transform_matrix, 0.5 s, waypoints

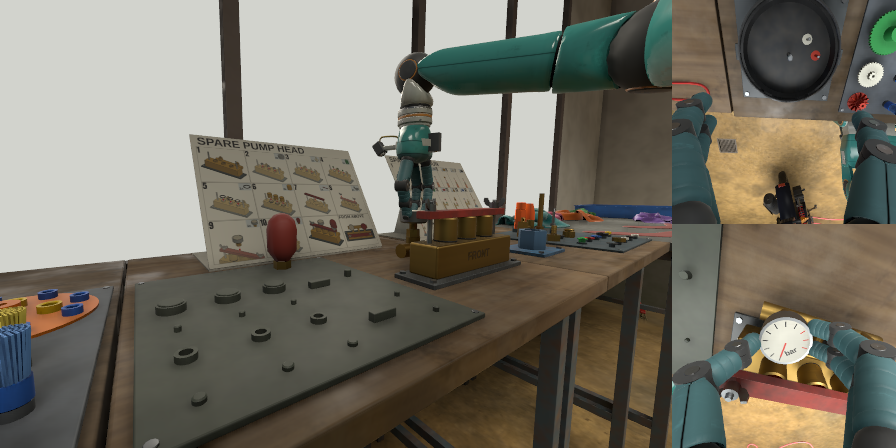R 522 -470 105, 0 -1 -100, 35 -94 1, 42, tips 0 -29 145, 12 29 146, -12 30 146. L 400 484 192, 0 0 -100, 0 -100 0, 126, tips 0 75 145, 12 -74 147, -12 -74 147. Base. Head -34 6. Camera 163 -52 132, 82 -56 -10, -57 -82 0
right matrix: 0.936 0.351 0.003 0.522 0.351 -0.936 -0.015 -0.470 -0.002 0.015 -1.000 0.105; gripper: 0.042; thumb: 0.000 -0.029 0.145; index: 0.012 0.029 0.146; middle: -0.012 0.030 0.146
left matrix: 1.000 0.001 -0.001 0.400 0.001 -1.000 0.001 0.484 -0.001 -0.001 -1.000 0.192; gripper: 0.126; thumb: 0.000 0.075 0.145; index: 0.012 -0.074 0.147; middle: -0.012 -0.074 0.147
base: 0.000 0.000 0.000
head: -0.601 0.101

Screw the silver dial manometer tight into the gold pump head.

right matrix: 0.948 -0.319 -0.007 0.522 -0.319 -0.948 -0.014 -0.471 -0.002 0.015 -1.000 0.104; gripper: 0.027; thumb: 0.000 -0.011 0.139; index: 0.012 0.015 0.142; middle: -0.012 0.014 0.142
left matrix: 1.000 0.000 -0.001 0.400 0.000 -1.000 0.001 0.484 -0.001 -0.001 -1.000 0.192
